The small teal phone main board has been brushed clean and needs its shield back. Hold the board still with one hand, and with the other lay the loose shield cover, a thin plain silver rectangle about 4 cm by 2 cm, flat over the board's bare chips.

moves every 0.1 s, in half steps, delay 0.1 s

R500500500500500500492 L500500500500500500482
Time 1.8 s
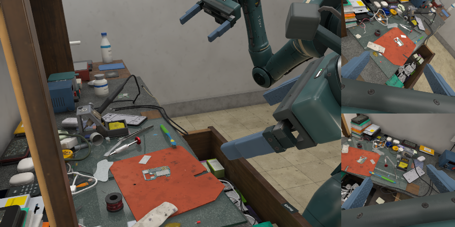C521 R514529475422549461441463572110e580572509 L521544344446553565563473573110e595568278

R492506491495502494500 L499502504497496497500
R481516480491504489484 L495506509492490493466
R464532462483508480500 L487514527483482488500
R446544439477512474476 L480524552476476484466
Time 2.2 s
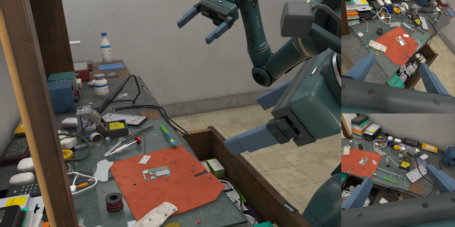C521 R511531472424551460440471575107e580572510 L521545345445558560558475578085e594567278

R437552426473514471500 L475530568474476483500
R437552420471516472486 L472532571473480487465
R439550418472518475500 L470532570477486493500
R444550418475520478500 L469534568482490497500
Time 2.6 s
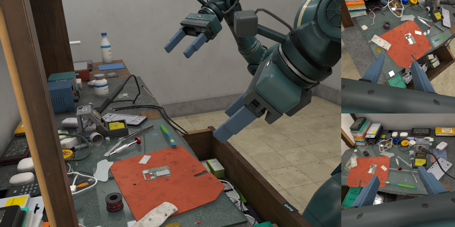C521 R498543456431559457446499584079e576565513 L515552360444573538542486590049e576561287

R450548419479522479492e444464497 L468536563487494500474
R455544423483524480500e427506465 L466536561492498506500
R457544424486526483492e417536437 L465538558496502507472
R460550419489532480500e412544414 L463544558497506510500
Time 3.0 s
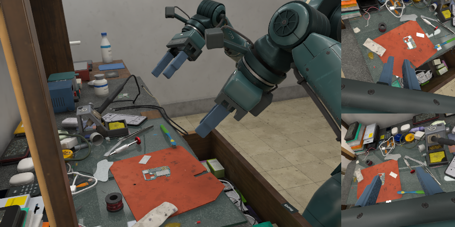C521 R487553439434564460463518591067e564560511 L507559374441576529538494592014e565560299

R463558415495540475500e407542396 L459552557500510513500
R467564417504546472500e408528384 L458558554505514516500
R476572423514548469500e412498391 L459564550507518517500
R485578439521546467500e423472409 L461568544507522517500
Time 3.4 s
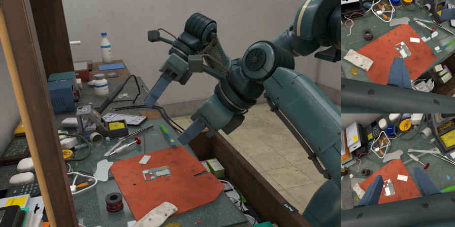C521 R480567422438576480497522597063e545568490 L499571386437570535546497589000e564565306

R490582459525544466500e438464424 L463570537505522516500
R492578479522534469500e456466445 L468562528505516512500
R495568490515522478500e474474469 L477552520504510508500
R496550499508510488500e488486490 L484538512
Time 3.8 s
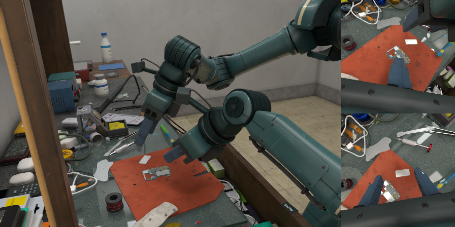C521 R477584414457589510528503596063e531561473 L491585394436562545557500582000e567572309

R496530499e497494501 L490524505
R498514499 L497510503500502500500
R500504500
hold
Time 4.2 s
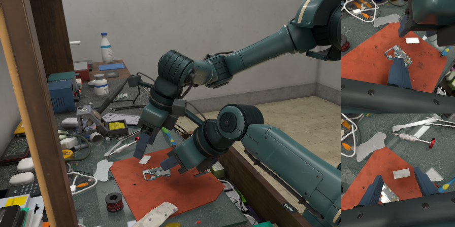C521 R477590414460591513531500595063e530559472 L489589395436562546559500581000e568574311

hold
R500500500500500500487 L500502500
R497504501 L497504501
R497508501e498492508 L495504503
R499512504498502499500e497486510 L494504505
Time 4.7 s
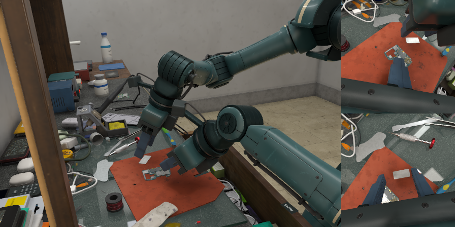C521 R476591414460591513531500595050e530560472 L489590395436562546559500581000e568574311

R499510504e499490510 L494504505
R497510503 L494506505
R497510503 L495506503
R499510504 L495504503
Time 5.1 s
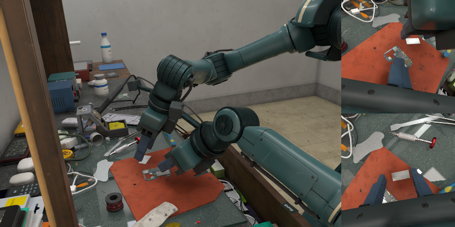C521 R476593415460591513532500595050e529558474 L488591396436562546559500581000e567574312

R499510504500502500500 L494504505
R497510503 L494506505
R497512501 L496506505
R500512500 L496506505
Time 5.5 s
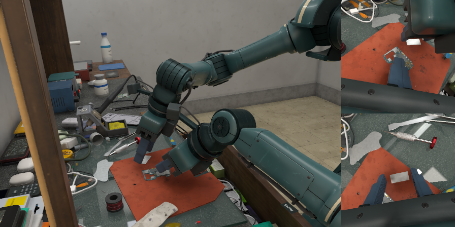C521 R476595416460591513533500595050e530558474 L487592397436562546559500581000e567574313

R500510500 L494504505
R500510500
R500510500 L500500500
R500500500
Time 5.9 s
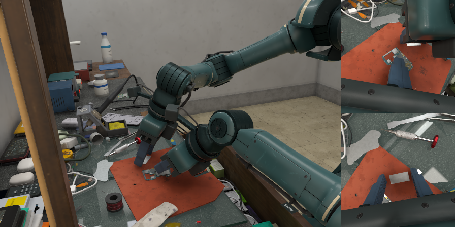C521 R476597416460591513533500595050e530559474 L486592398436562546559500581000e567574314

hold
hold
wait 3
L497502501
R500502500500500500460 L497506503
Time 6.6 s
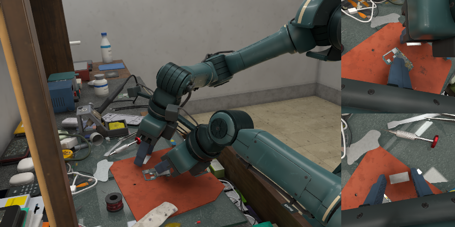C521 R476597416460591513532500595050e530559474 L486593398436562546559500581000e567574314

R500502500500500500460
R500502500500500500460
R500502500500500500461
R500500500
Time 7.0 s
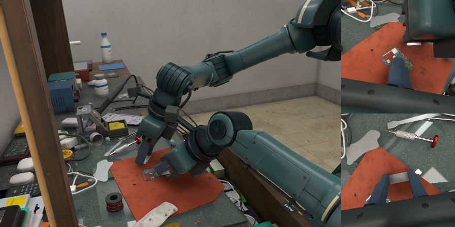C521 R476597416460591514533500595038e530559474 L486593398436562546559500581000e567574315

R501494498500498500500 L500506500
R501486496500490500500 L500510500
R502482494500470500500
R503484490500450500500
R504490487500434500500
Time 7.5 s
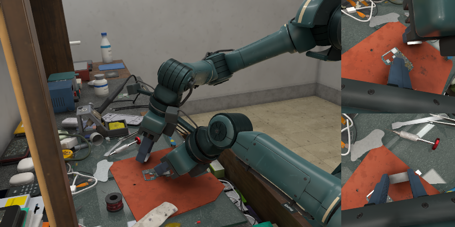C521 R476595415459591510523500597038e530558476 L486594398436561547559500581000e567575315

R505494485500426500500
R506496487500424500500
R508496488500424500500
R509496486500426500500
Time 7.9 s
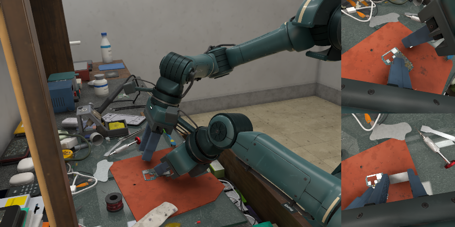C521 R477593412460591488470500596038e533555484 L486594398436561547559500581000e567575315

R509498486500426500500
R509498486500424500500
R510500488500424500500
R510500488500424500500
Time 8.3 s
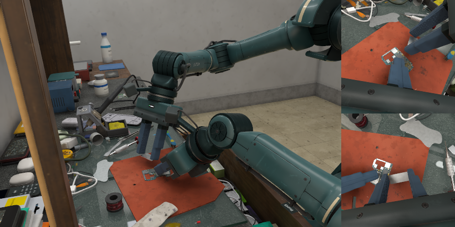C521 R479592409473591469424500565038e534552488 L486594398436561547559500581000e567575315

R510500488497424501500
R512500487497424501500
R514504488500426500500
R515506484502434501500
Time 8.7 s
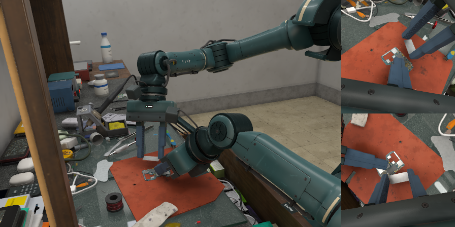C521 R481592407494590458401500514038e533552486 L486594398436561547559500581000e567575315

R516508482502448501500
R510508486500470500500
R504506495
hold
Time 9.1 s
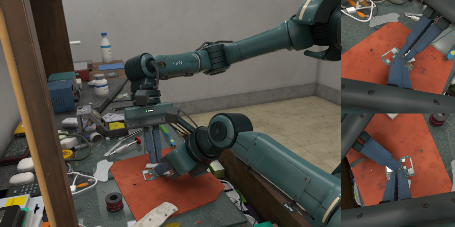C521 R484594403510591459403500476000e530552480 L486594398436561547559500581000e567575315

hold
R500500500500500500500 L500500500500500500500
hold
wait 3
R496500507500520500540 L500502500
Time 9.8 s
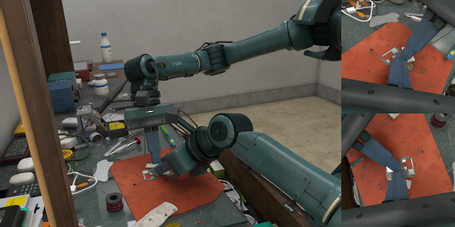C521 R485594403510590459403500476000e530552480 L486594398436561547559500581000e567575315

R492502512500538500540 L500504500
R491502514500542500540 L500506500
R493500510500536500540
R495500509500528500539
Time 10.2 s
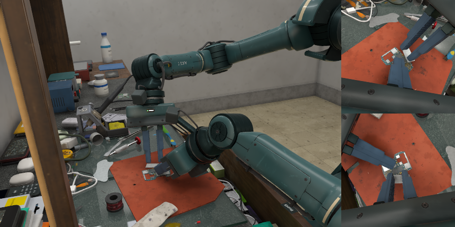C521 R483594405500591458400500500021e532552484 L486594398436560547559500581000e567575315

R496500507500520500500
hold
hold
hold
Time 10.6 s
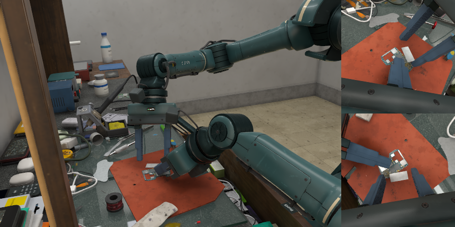C521 R482594407495591458401500512055e533552487 L486594398436560547559500581000e567575315

hold
R500508500501502498491
R500514500
R500514500500502500500
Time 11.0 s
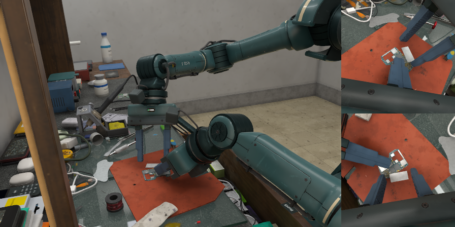C521 R483595407495591458401500513047e533552486 L486594398436560547559500581000e567575315

R500510500500502500500
R500508500
R500510500
hold
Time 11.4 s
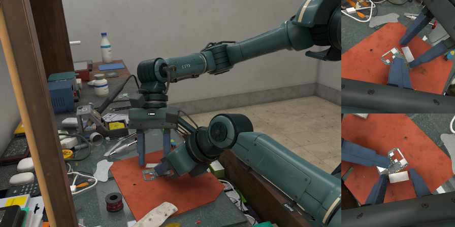C521 R483597407495591458401501514046e534553486 L486594398436560547559500581000e567575315

R500506500500500500460
R500504500500500500460
R503504499501500498460
R500506500501500498490
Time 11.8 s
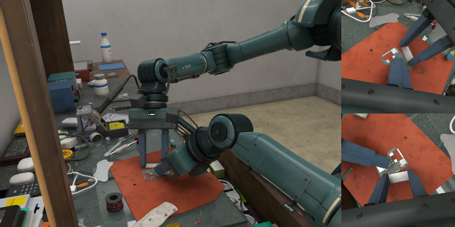C521 R482597407494591458401500514038e534553487 L486594398436560547559500581000e567575315

R500504500500500500490
R501498498500498500490
R503492497501494498500
R504486493500480500500
R505486489500464500500
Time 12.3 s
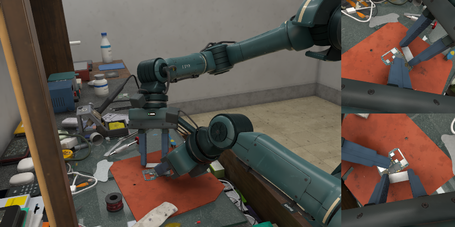C521 R483596406495591458401501512038e533553486 L486594398436560547559500581000e567575315

R509492486500458500500
R509500486500460500500
R506504487500472500500
R505506491500484500500
